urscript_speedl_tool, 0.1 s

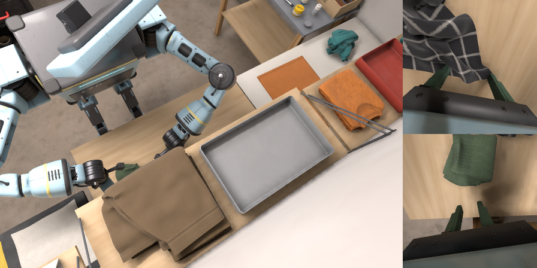R -275 1139 200, -1 100 1, 67 1 -74, 34. L -7 1211 351, -1 100 -1, -47 0 88, 88. Base. Camera 1988, 10 93 35, 99 -10 0

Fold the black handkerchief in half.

speedl(in_tool([0.000, 0.000, 0.000, 0.00, 0.00, 0.00]), a=5) # right
rq_move(177) # right
speedl(in_tool([0.001, 0.047, -0.022, 0.01, 0.00, 0.18]), a=5) # left
rq_move(75) # left
set_base([0.000, 0.000, 0.00])
